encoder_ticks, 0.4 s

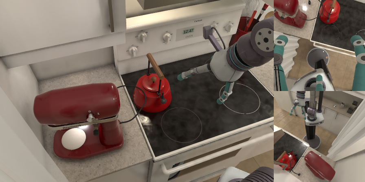R joints 34 -14 91 77 116, 288 -153 536, 37 -25 -89, -82 -53 -19, 119, tips 0 -69 123, 59 34 123, -59 34 123. Torso joints 823. Camera 283 276 958, 27 -57 -77, -90 -43 0
2435,1888,3079,2920,3363,119,0,-69,123,59,34,123,-59,34,123,823

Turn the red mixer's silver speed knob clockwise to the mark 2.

2422,1883,3099,2895,3325,100,0,-57,123,49,28,123,-49,28,123,823
